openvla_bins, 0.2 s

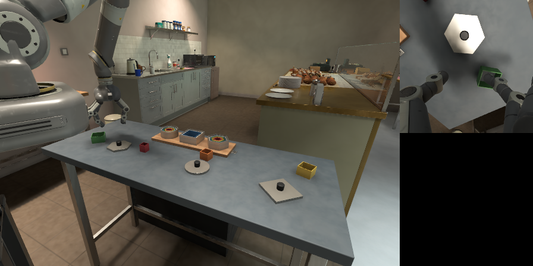R -417 -56 976, 0 93 38, -89 17 -41, 71, tips 0 -49 176, 30 125 157, 0 46 178, -30 124 157. Base. Camera 1271, 0 -93 -38

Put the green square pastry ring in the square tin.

93 134 133 129 139 134 120 128 128 128 128 128 128 128 128 128 128 128 128 128 128 128
